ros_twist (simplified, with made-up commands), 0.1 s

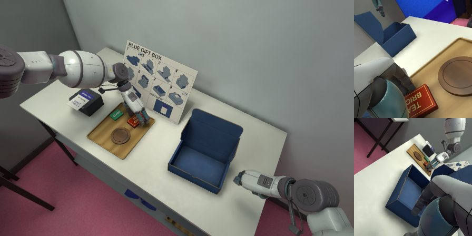R 634 -228 148, 25 2 -97, -3 100 1, 23, tips 21 28 153, 23 89 154, 8 54 93. L 710 374 25, 1 -1 -100, 10 99 -1, 67, tips 21 -14 153, 30 -101 155, 6 -102 154. Camera 264 -98 883, 53 28 -80, 54 -84 7

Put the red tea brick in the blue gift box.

right_twist: {linear: {x: 0.001, y: 0.000, z: 0.000}, angular: {x: 0.00, y: 0.00, z: 0.00}}
right_gripper: {position: 0.023}
right_thumb: {thumb_x: 0.000, thumb_y: 0.000, thumb_z: 0.000}
right_index: {index_x: 0.000, index_y: 0.000, index_z: 0.000}
right_middle: {middle_x: 0.000, middle_y: 0.000, middle_z: 0.000}
left_twist: {linear: {x: -0.003, y: -0.002, z: 0.001}, angular: {x: 0.00, y: 0.00, z: 0.00}}
left_gripper: {position: 0.061}
left_thumb: {thumb_x: 0.006, thumb_y: -0.032, thumb_z: 0.002}
left_index: {index_x: 0.000, index_y: 0.026, index_z: 0.000}
left_middle: {middle_x: 0.000, middle_y: 0.026, middle_z: 0.000}
